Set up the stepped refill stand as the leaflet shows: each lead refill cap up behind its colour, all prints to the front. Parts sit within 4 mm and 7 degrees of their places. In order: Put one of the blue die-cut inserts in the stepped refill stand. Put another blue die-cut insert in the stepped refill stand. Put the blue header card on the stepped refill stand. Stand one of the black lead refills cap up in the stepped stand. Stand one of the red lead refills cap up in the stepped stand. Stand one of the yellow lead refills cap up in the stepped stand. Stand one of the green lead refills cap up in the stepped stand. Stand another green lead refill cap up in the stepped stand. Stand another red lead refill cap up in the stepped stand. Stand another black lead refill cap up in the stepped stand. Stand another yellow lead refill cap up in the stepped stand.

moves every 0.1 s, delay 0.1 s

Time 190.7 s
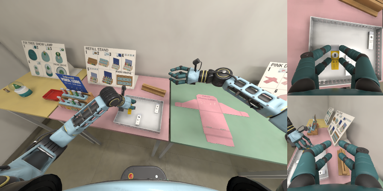C549 R539583357414526544544495590016t519484631i519516631m481516632r481484631e617567263 L475625335524587544597482482018t518517631i519483631m481483631r481517631e408602265 E501549

L451485512522489493500
L451485513522489493500
L449484513523489493500
L446483512523489493500
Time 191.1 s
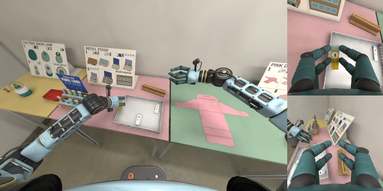C549 R539583357414526544544495590016t519484631i519516631m481516632r481484631e617567263 L459620340524572565597477489018t518517631i519483631m481483631r481517631e394599252 E501549

L441482510522489495500e471476457
L438481508522490496500e478480456
L435478505520491498500e486487454
L433476503519491499500e497497452
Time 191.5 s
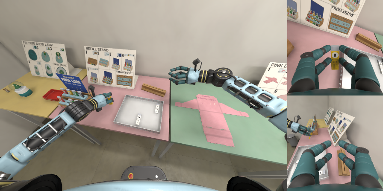C549 R539583357414526544544495590016t519484631i519516631m481516632r481484631e617567263 L441614344520552583596473494018t518517631i519483631m481483631r481517631e385592238 E501549

L431474500518492502500e500497455
L430473499517492503500e500493460
L430471498516493505500
L431470499515494507500
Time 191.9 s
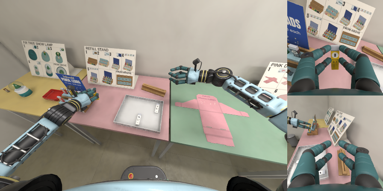C549 R539583358414526544544495590016t519484631i519516631m481516632r481484631e617567263 L420606344513536592597474496018t518517631i519483631m481483631r481517631e383589224 E501549

L430471500515495508500
L430474502516497509500
L429484503515499510500
L431496504514502511500
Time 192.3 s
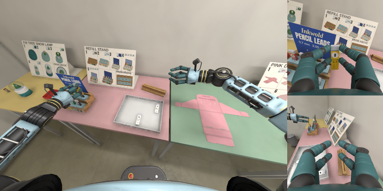C549 R539583358414526544544495590016t519484631i519516631m481516632r481484631e617567263 L398597345507521597598483496018t518517631i519483631m481483631r481517631e381583216 E501549

L435515503510506512500
L442531500507509512500e488480515
L452544496502511512500
L463550491498512510500
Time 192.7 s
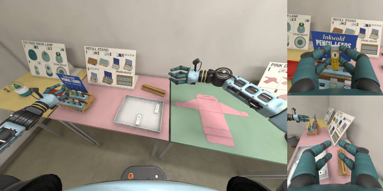C549 R539583358414526544544495590016t519484631i519516631m481516632r481484631e617567263 L378601346512511599599496488018t518517631i519483631m481483631r481517631e378576218 E501549

L474544489496510508500
L483533490496508506500
L491519493
L497509496498502502500
